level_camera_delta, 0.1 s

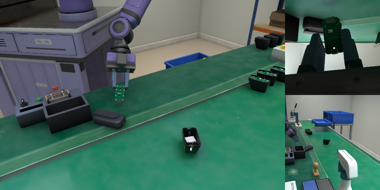R -93 342 644, -5 75 -66, 97 18 14, 29. Camera 413, -3 51 86, 100 5 0

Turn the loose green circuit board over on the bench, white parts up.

R499510501494514483494
